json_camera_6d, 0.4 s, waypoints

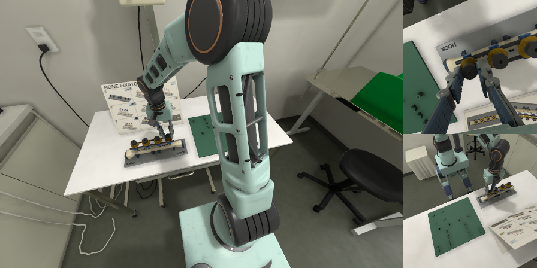R -172 3 682, 2 64 77, -99 13 -9, 27. Base. Camera 1422, 0 -64 -76
{"arm": {"position": [-0.172, 0.003, 0.682], "rotation": [0.158, 0.759, -0.632, -0.987, 0.132, -0.088], "gripper": 0.027}, "base": [0.000, 0.000, 0.000]}

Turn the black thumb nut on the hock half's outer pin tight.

{"arm": {"position": [-0.172, 0.003, 0.682], "rotation": [-0.636, 0.598, -0.488, -0.772, -0.475, 0.424], "gripper": 0.025}, "base": [0.000, 0.000, 0.000]}
